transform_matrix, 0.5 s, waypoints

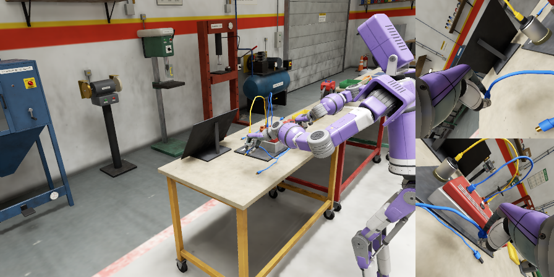R 556 -33 145, 23 -35 -91, 97 4 23, 7, tips 15 30 124, 16 60 125, 7 45 63, -10 37 58. L 590 424 141, 29 40 -87, -95 -2 -32, 2, tips 15 -33 124, 16 -57 126, 7 -44 65, -10 -38 59. Base. Camera -414 1533 791, 72 -59 -35, -65 -75 -7
right matrix: 0.049 0.973 0.227 0.556 0.935 0.035 -0.353 -0.033 -0.351 0.229 -0.908 0.145; gripper: 0.007; thumb: 0.015 0.030 0.124; index: 0.016 0.060 0.125; middle: 0.007 0.045 0.063; ring: -0.010 0.037 0.058
left matrix: 0.142 -0.947 0.288 0.590 -0.918 -0.017 0.395 0.424 -0.369 -0.321 -0.872 0.141; gripper: 0.002; thumb: 0.015 -0.033 0.124; index: 0.016 -0.057 0.126; middle: 0.007 -0.044 0.065; ring: -0.010 -0.038 0.059
base: 0.000 0.000 0.000

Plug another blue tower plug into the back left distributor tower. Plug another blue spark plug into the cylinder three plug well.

right matrix: 0.029 0.909 0.415 0.568 0.998 -0.002 -0.065 0.002 -0.059 0.416 -0.907 0.195; gripper: 0.000; thumb: 0.018 0.050 0.117; index: 0.019 0.042 0.118
left matrix: 0.124 -0.859 0.497 0.590 -0.989 -0.067 0.131 0.407 -0.079 -0.507 -0.858 0.184; gripper: 0.000; thumb: 0.018 -0.055 0.117; index: 0.020 -0.037 0.117; middle: 0.006 -0.044 0.065
